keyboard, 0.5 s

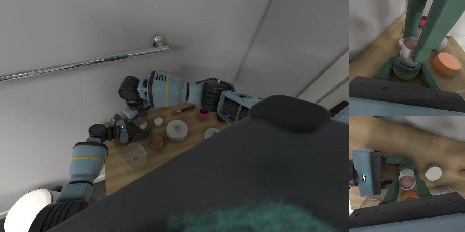R -161 508 360, 0 100 0, 67 0 74, 40. L -165 567 358, 83 39 40, 43 0 -90, 61. Base. Head -30 52. Camera 581, 0 79 61, 100 0 0

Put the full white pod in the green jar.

R> f19 x3 L> x10
